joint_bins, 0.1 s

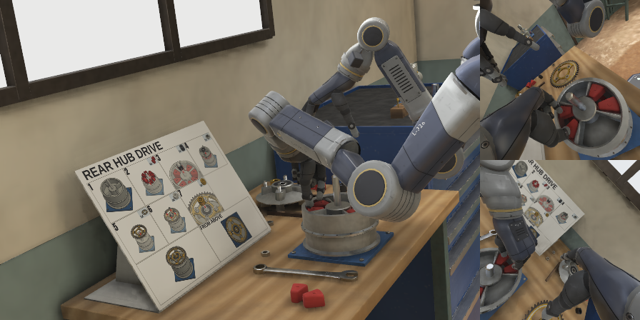R joints 0 30 -4 122 0 -115 4, 453 -182 217, 0 0 -100, 100 0 0, 96, tips 15 -12 123, 21 106 124, 4 106 125, -13 107 122, -28 104 102. L joints -1 48 -36 68 61 -92 -62, 473 -63 106, 0 0 -100, 25 97 0, 17, tips 15 -24 124, 15 -70 126, 6 -43 74, -10 -40 66, -21 -39 59. Torso joints 620. Base. Camera 171 1263 544, 32 -92 -24, -95 -29 -12

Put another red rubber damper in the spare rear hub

128 128 128 128 128 128 128 245 128 128 128 126 128 128 128 110 122 128 113 126 129 120 131 128 128 128 128 128 128 128 46 128 128 128 128 128 128 128 128 128 128 128 128 128 128 128 128 128 128 128
